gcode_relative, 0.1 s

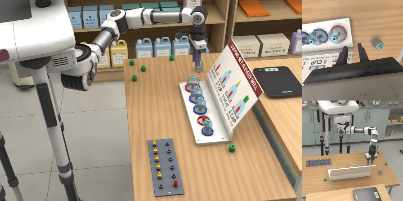R 782 86 124, 0 -1 -100, 10 99 -1, 30. Base. Camera 163 -1193 991, 24 76 -61, 95 -31 -2

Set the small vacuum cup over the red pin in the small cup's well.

G91 G1 X12.8 Y20.2 Z-0.3 A-0.1 B0.1 C3.3 S30.5
